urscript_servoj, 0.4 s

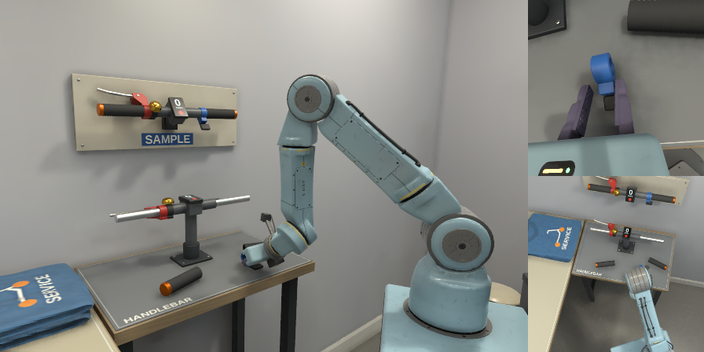R joints -5 42 -9 138 38 -59 -157, 532 -90 23, 70 -38 -60, -48 -88 -1, 30. Torso joints 527. Base. Camera 182 775 410, 35 -92 -16, -93 -36 2
servoj([-0.0827, 0.7369, -0.1580, 2.4129, 0.6580, -1.0291, -2.7340])
rq_move(147)
set_torso([0.527])
set_base([0.000, 0.000, 0.0000])

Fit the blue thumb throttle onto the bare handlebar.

servoj([-0.0932, 0.7424, -0.1661, 2.4187, 0.6604, -1.0453, -2.7195])
set_base([0.000, 0.000, -0.0001])
